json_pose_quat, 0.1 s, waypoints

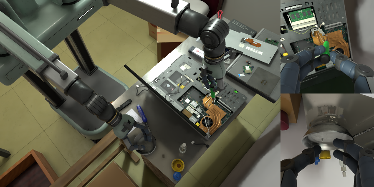R 681 -124 36, 70 10 -71, -15 99 -1, 20, tips 0 -19 146, 12 18 147, -12 18 147. L 785 169 153, 21 0 -98, 88 -43 19, 6, tips 0 11 146, 12 -11 146, -12 -13 146. Camera 864 -259 828, -36 32 -87, 78 62 -10
{"right": {"position": [0.681, -0.124, 0.036], "rotation": [0.383, -0.070, 0.921, 0.025], "gripper": 0.020, "thumb": [0.000, -0.019, 0.146], "index": [0.012, 0.018, 0.147], "middle": [-0.012, 0.018, 0.147]}, "left": {"position": [0.785, 0.169, 0.153], "rotation": [0.055, 0.841, 0.530, 0.092], "gripper": 0.006, "thumb": [0.000, 0.011, 0.146], "index": [0.012, -0.011, 0.146], "middle": [-0.012, -0.013, 0.146]}}

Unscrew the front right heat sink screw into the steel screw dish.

{"right": {"index": [0.012, 0.019, 0.147]}, "left": {"position": [0.786, 0.170, 0.153], "rotation": [0.011, 0.987, 0.124, 0.104], "gripper": 0.000, "thumb": [0.000, -0.004, 0.139], "index": [0.012, -0.001, 0.142], "middle": [-0.012, 0.000, 0.141]}}
